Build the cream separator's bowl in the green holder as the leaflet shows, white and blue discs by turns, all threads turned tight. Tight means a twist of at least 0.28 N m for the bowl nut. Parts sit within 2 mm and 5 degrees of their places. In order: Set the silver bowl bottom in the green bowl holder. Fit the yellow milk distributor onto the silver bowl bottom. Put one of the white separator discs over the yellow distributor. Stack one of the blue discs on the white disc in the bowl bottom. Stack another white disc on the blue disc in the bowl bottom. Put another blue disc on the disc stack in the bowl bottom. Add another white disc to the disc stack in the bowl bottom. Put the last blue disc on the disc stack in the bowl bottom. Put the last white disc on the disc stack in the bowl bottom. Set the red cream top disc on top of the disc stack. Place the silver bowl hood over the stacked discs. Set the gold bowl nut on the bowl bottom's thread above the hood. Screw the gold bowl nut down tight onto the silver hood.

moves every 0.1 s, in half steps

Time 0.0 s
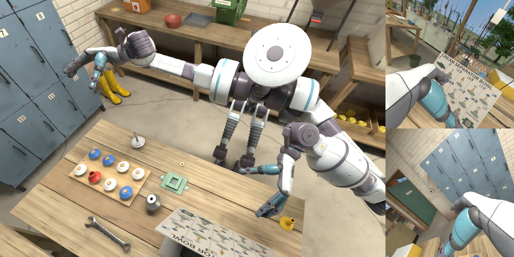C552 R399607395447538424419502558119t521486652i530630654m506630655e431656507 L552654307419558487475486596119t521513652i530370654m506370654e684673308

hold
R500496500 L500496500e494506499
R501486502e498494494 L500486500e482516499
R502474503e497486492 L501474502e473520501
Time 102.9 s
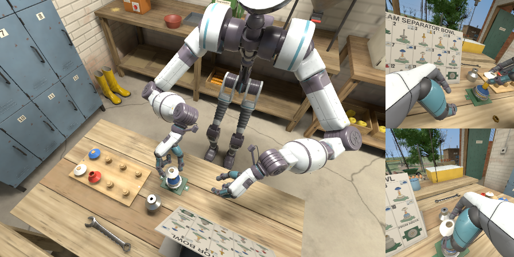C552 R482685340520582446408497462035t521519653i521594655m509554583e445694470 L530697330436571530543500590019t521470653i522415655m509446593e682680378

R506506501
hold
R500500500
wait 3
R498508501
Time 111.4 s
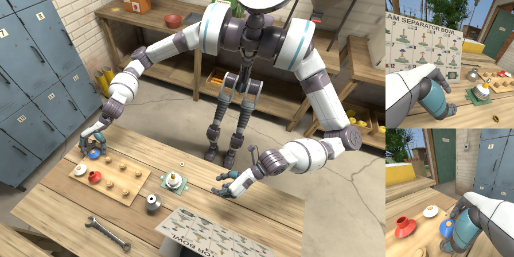C552 R377712377501582443400497493045t521513653i521602655m509554593e425669524 L529697330436571530543500590019t521470653i522415655m509446593e682680378

R498500501t500510500i500490500
Rt500501500i500499500
Rt501504500i501496500m500500497
Rt500499500i500498500m499500500
Rt500504500i500493500m500500498
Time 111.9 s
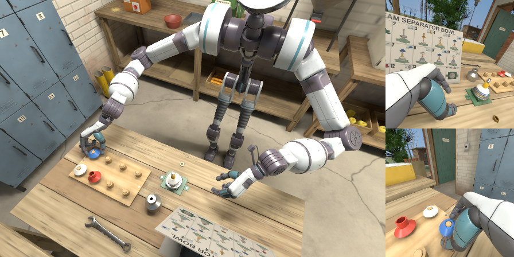C552 R377712377501582443400497493036t522519653i522596655m508554591e425669524 L529697330436571530543500590019t521470653i522415655m509446593e682680378

Rm500500496
Rt500506499
Ri501495499m500500496
Rt501506499m500500496
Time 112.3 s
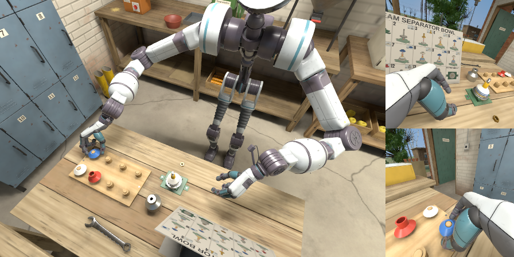C552 R377712377501582443400497493034t521519653i521594655m508554587e425669524 L529697330436571530543500590019t521470653i522415655m509446593e682680378

Ri501494499
Rm500501497
hold
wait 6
R500488500
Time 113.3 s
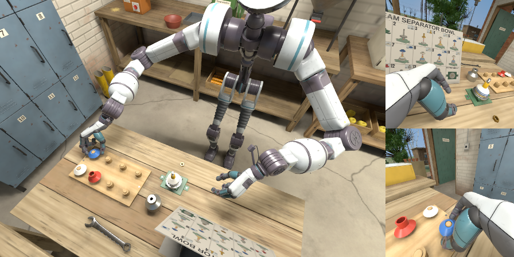C552 R377712377501582443400497493035t522519653i522594655m509555583e425669524 L529697330436571530543500590019t521470653i522415655m509446593e682680378

R502472499
R503452497
R512444495
R526450491500498500500
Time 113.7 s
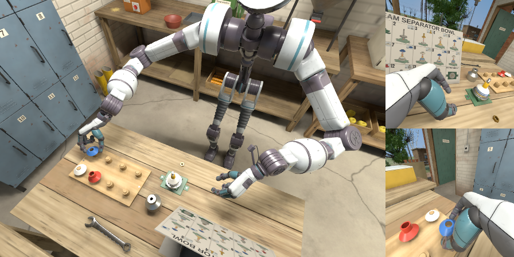C552 R378704377501582443400496493035t522519653i522594655m509555583e423667524 L529697330436571530543500590019t521470653i522415655m509446593e682680378

R547462482500494500500e492492494
R569474474500492500500e497502487
R587478467500492500500e503514479
R600478464500492500500e507524471
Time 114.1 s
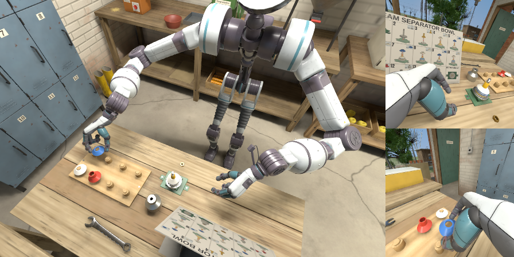C552 R391697372503582442401496489035t522519653i522594655m509555583e423667522 L529697330436571530543500590019t521470653i522415655m509446593e682680378

R604480463502490499500e508528465
R606482462502490499500e509530461
R605480460499490498500e513530456
R606484459499490498500e514534452
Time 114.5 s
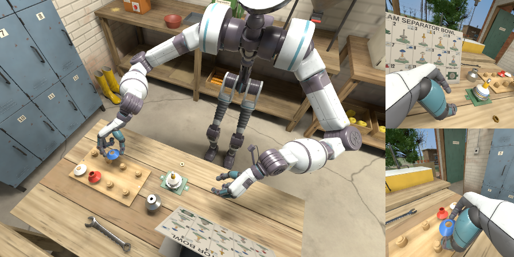C552 R412693365507582443402496483035t522519653i522594655m509555583e425673514 L529697330436571530543500590019t521470653i522415655m509446593e682680378

R607486460502490499500e516536448
R607486460502490499500e517536442
R606486462500490500500e520534439
R606490462500490500500e521536438
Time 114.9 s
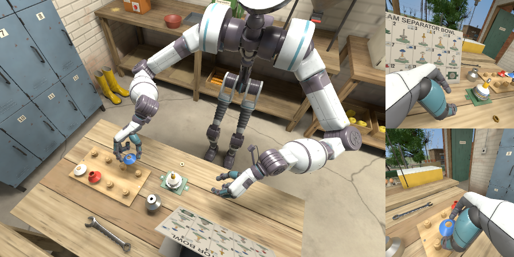C552 R434690357511582444403496476035t522519653i522594655m509555583e428680503 L530698330436571530543500590019t521470653i522415655m509446593e682680378

R606486459500488500500e526534434
R607490460502488499500e529534432
R607490460500490497500e532532429
R607494460499490498500e534532428
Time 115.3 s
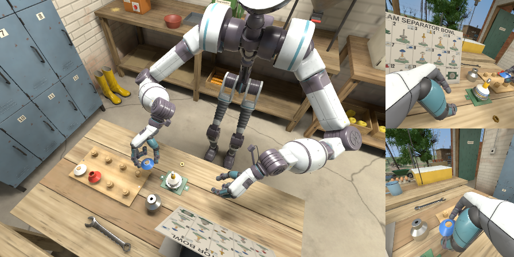C552 R456687350515582445405497469035t522519653i522594655m509555583e434687489 L529697330436571530543500590019t521470653i522415655m509446593e682680378

R605494460500490500500e537530428
R599496462500490500500e538526430
R590496467500492500500e536520437
R569500477502494499500e527514454
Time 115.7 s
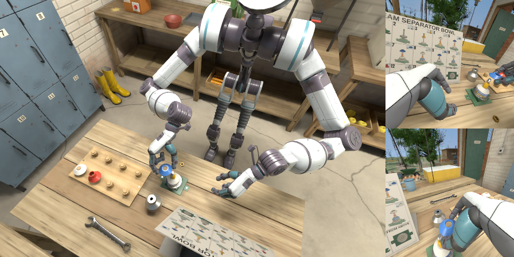C552 R476686342518582446407496463035t522519653i522594655m509555583e442693475 L530697330436571530543500590019t521470653i522415655m509446593e682680377

R543498485500496500500
R519500492
R504502499499498498500
R500500500t499505500
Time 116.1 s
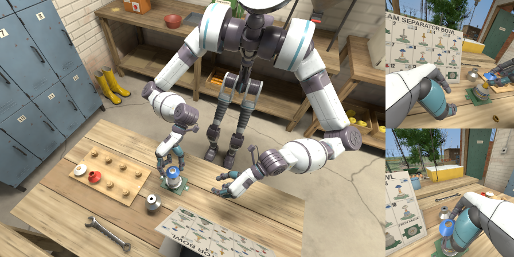C552 R482686340519582446408496462035t522519653i522594655m509555583e444694471 L530697330436571530543500590019t521470653i522415655m509446593e682680378

hold
hold
hold
R498506501
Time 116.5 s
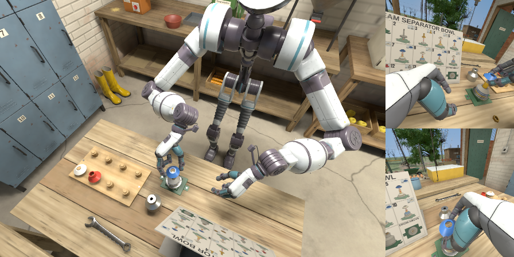C552 R482686340520582446408497461035t521519653i522594655m509555583e444694471 L530697330436571530543500590019t521470653i522415655m509446593e682680378

R498516501
R498530501
R498538501
R498546501e504510517
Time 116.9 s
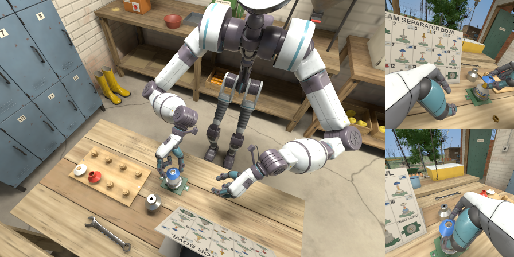C552 R482691340520582446408497461035t521519653i522594655m509555583e445696474 L529697330436571530543500590019t521470653i522415655m509446593e682680378

R498548501e503508519
R500546500
R500538500
R500532500
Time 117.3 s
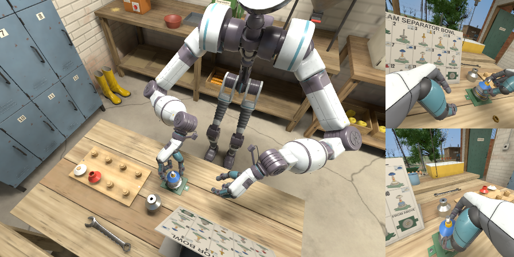C552 R482700340520582446408497461035t521519653i522594655m509555583e446698478 L529697330436571530543500590019t521470653i522415655m509446593e682680377

R500522500
hold
R500504500t501506500
R500500500501500502500
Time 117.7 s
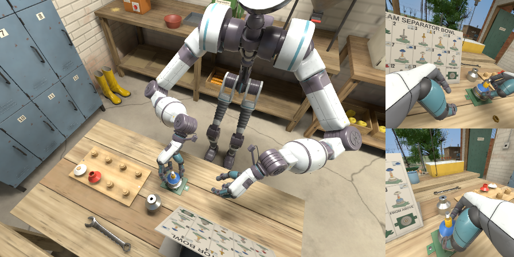C552 R482703340520581446408497461035t521519653i522594655m509555583e447699479 L529697330436571530543500590019t521470653i522415655m509446593e682680378

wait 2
Rt500503500i500497500
Rt499500500i500499500
Rt500499500i500501500
hold
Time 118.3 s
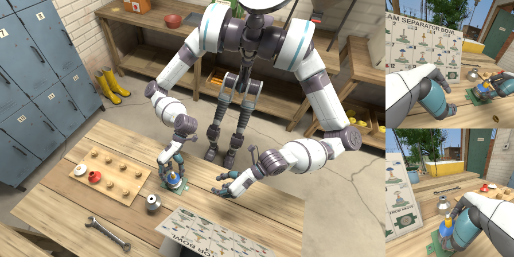C552 R482703340520582446408497461037t521518654i522595655m509555583e447699479 L529697330436571530543500590019t521470653i522415655m509446593e682680378

Rt500499500i500501500
Rt500499500i500501500
Rt500495500i500505500m500500501
Rt500493500i500509500m500499505
Rt500495500m500499507
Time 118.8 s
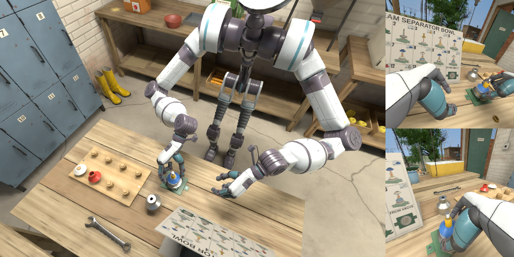C552 R482703340520582446408497461045t521513654i521602655m509554586e447699479 L529697330436571530543500590019t521470653i522415655m509446593e682680378

Ri500504500m500500507
hold
Rm500500503
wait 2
R498494504
